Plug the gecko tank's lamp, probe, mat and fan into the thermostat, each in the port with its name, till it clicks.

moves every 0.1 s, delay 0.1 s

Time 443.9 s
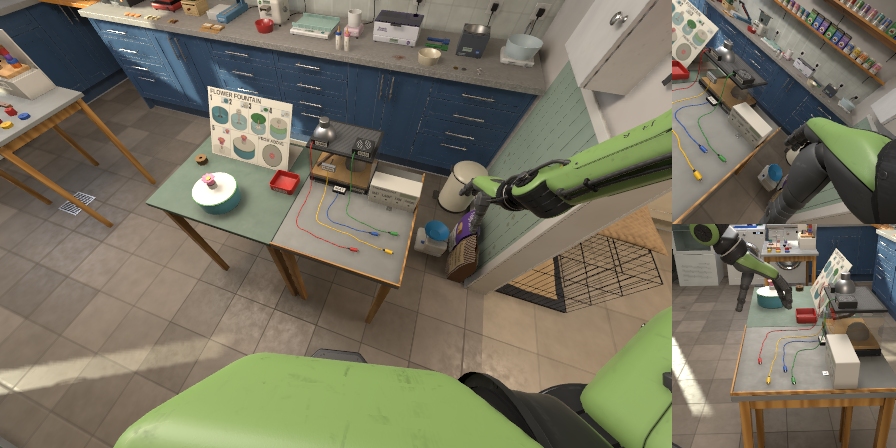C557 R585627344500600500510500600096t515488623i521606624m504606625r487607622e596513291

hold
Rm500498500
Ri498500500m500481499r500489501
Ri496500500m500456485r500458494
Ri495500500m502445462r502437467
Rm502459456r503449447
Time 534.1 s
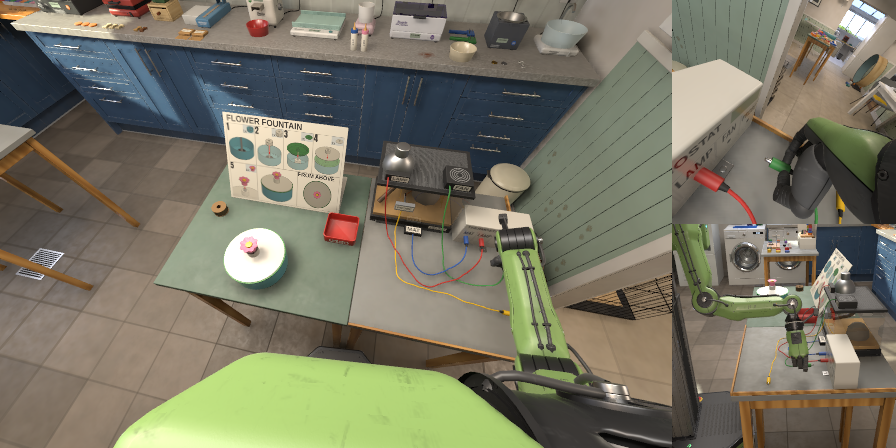C557 R625675325491598515597512480002t517534606i519557608m507545563r490543555e588620250

R505507521500503504500
R505506523500503504500
R504502521501502503500
R503500518501501503500
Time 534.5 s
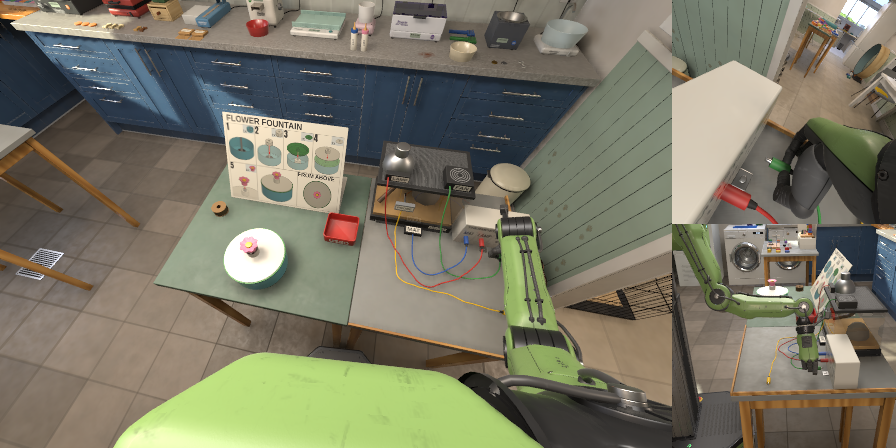C557 R627678334486598515595518475002t517534606i519557608m507545563r490543555e586618260

R502499513
R502499509500500501500t502508496i501492495m500500501r500500501
R501499507t503515492i503485491m500500502r500500502
R501499506501500501500t504523486i505479485m500500501r500500501
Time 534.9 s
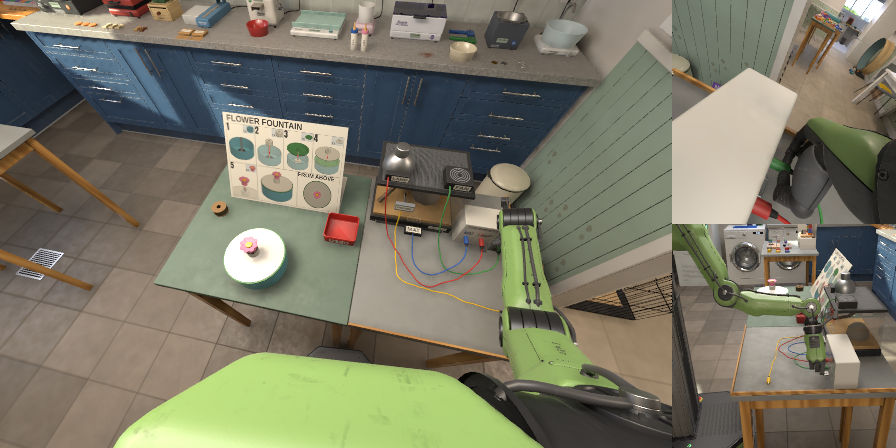C557 R628678339483597516595520475002t518534606i519557607m507545563r490543556e585616268

R500498506i505479485
R500498508t504524485i505478484m500500499
R500498509500499501500r500500499
R500498510t504523486
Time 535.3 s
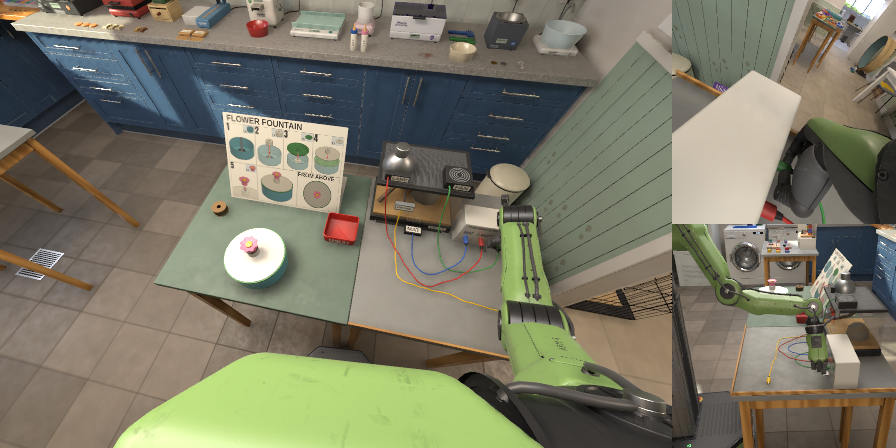C557 R628677342482597517594522475000t517536605i519557607m507545563r490543557e585615271

R499497509501500501500
R499496509
R499496509
hold
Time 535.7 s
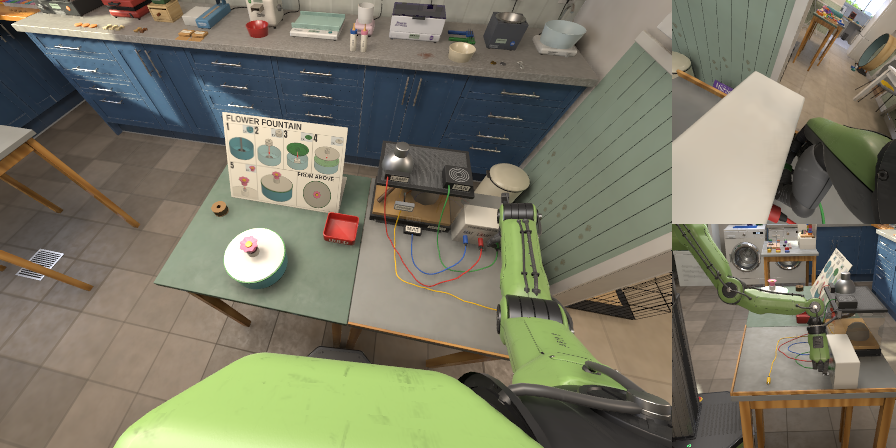C557 R628677343481597516594523475000t516536606i518558608m507545563r490543556e584614274

R499496509
hold
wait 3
R499498504500499500500t503512494i503487493
R500499499499499499500t501500500i500499500
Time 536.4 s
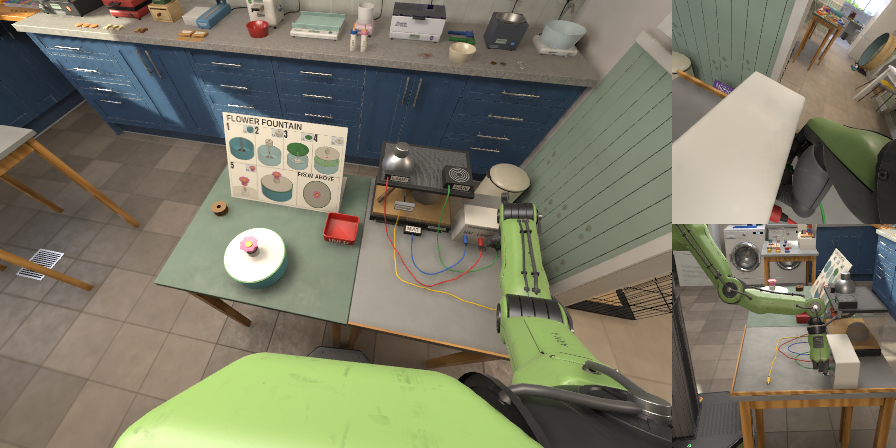C557 R628678343481597516594523474000t515537606i518558608m507545563r490543556e584613274

R499500498t500498500i500501500
R499500499t500497500i500502499
R499500499t500496500i500502499
R500498498499500500500t500494500i499505499m500499503r500499502
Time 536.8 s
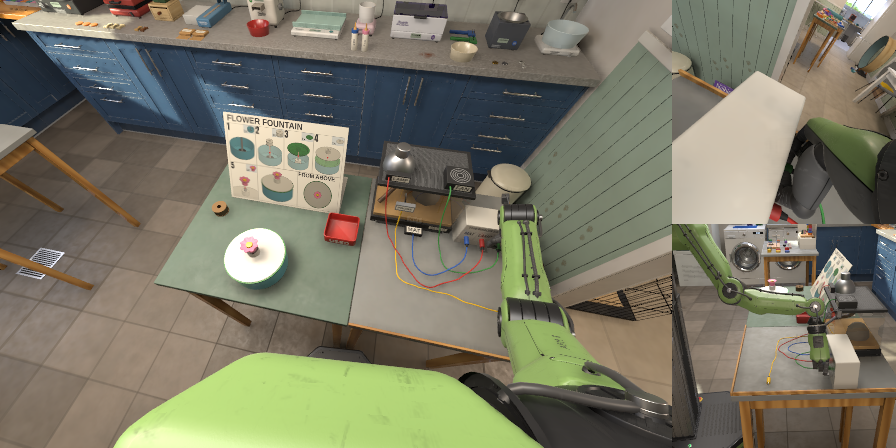C557 R628677341482597516594522475004t515534606i518561608m507545563r490543556e585614271

R500495497t501496500i499505499m500499506r500499505
R500492495499500499500i500503500r500499505
R499489489499499497500t502499500m500500506r500499506
R497487482499497495500i500499500m500500505r500499505
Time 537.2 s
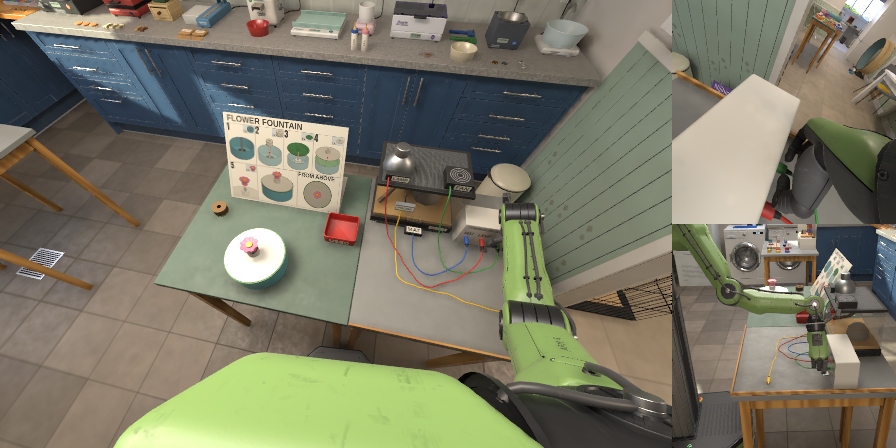C557 R628675340483597514595520475011t516529606i517566608m507544569r490542561e585614270

R494488474500495494500t501500501m500500504r500499504
R491491470500494493500
R492493472500494494500m499500501
R493496479500495496500r500500501
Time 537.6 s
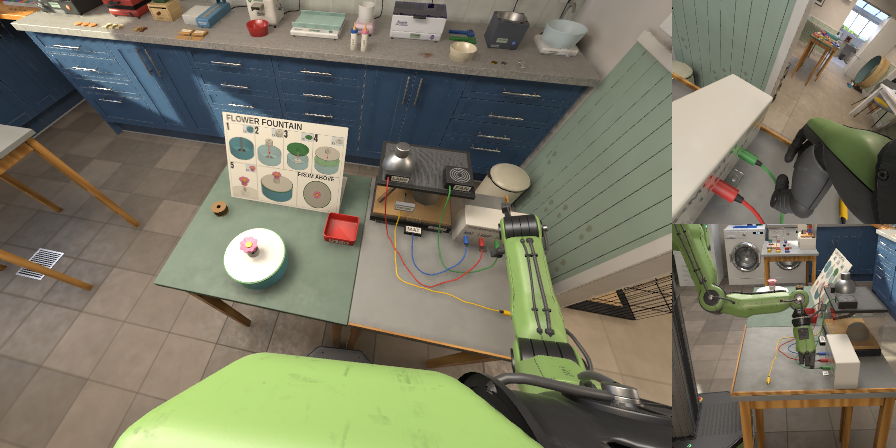C557 R626670328491599513598512482010t517529607i517565608m507544573r490540565e588619256

R495499488m500500501
hold
R499500500500500500500
hold
